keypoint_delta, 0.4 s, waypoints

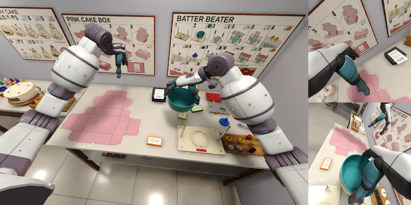R 151 462 469, 1 100 1, -89 0 46, 119, tips 22 -28 144, 30 142 146, 6 142 148. L -199 401 665, 0 100 0, -12 0 -99, 119, tips 21 13 152, 30 -130 154, 6 -130 154. Base. Camera 748, 0 73 68, 100 0 0

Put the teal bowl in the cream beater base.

R582503437492500488505500509t498506502i499485505m500492502 L499500500500499500500499500 B500500500
